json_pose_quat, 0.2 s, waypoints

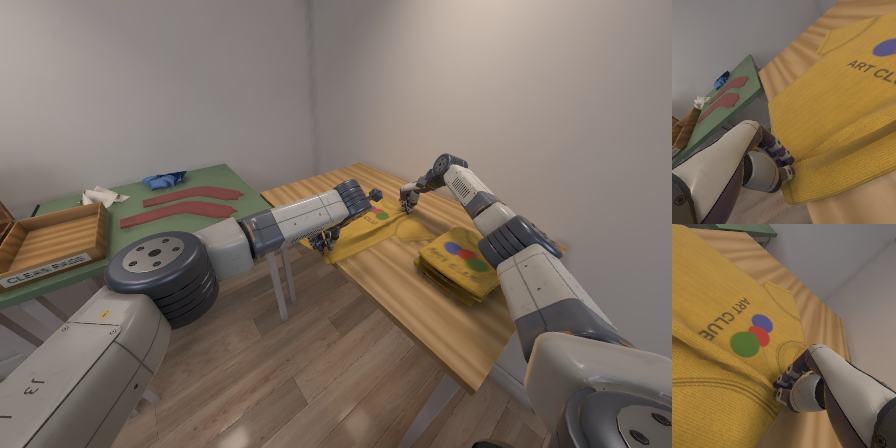R 704 -527 16, 0 0 -100, 96 27 0, 0, tips 15 39 125, 22 51 126, 6 52 126, -12 47 122, -28 49 109. L 603 -183 36, 0 -1 -100, -95 -30 0, 0, tips 15 -37 125, 22 -52 126, 5 -52 125, -13 -47 122, -28 -49 109. Base. Head -21 36. Camera 131 -30 462, 76 -29 -58, -35 -94 0
{"right": {"position": [0.704, -0.527, 0.016], "rotation": [0.001, -0.605, -0.796, 0.001], "gripper": 0.000, "thumb": [0.015, 0.039, 0.125], "index": [0.022, 0.051, 0.126], "middle": [0.006, 0.052, 0.126], "ring": [-0.012, 0.047, 0.122], "little": [-0.028, 0.049, 0.109]}, "left": {"position": [0.603, -0.183, 0.036], "rotation": [0.002, 0.807, -0.591, 0.003], "gripper": 0.000, "thumb": [0.015, -0.037, 0.125], "index": [0.022, -0.052, 0.126], "middle": [0.005, -0.052, 0.125], "ring": [-0.013, -0.047, 0.122], "little": [-0.028, -0.049, 0.109]}, "base": [0.000, 0.000, 0.000], "head": [-0.359, 0.621]}

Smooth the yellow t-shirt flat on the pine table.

{"right": {"position": [0.704, -0.528, 0.011], "rotation": [0.002, -0.605, -0.797, 0.002], "thumb": [0.020, 0.080, 0.103], "index": [0.018, 0.028, 0.115], "middle": [0.005, 0.041, 0.119]}, "left": {"position": [0.603, -0.184, 0.035], "rotation": [0.002, 0.807, -0.591, 0.002], "thumb": [0.020, -0.076, 0.104], "index": [0.018, -0.029, 0.115], "middle": [0.005, -0.041, 0.120], "ring": [-0.012, -0.047, 0.121], "little": [-0.028, -0.050, 0.109]}}
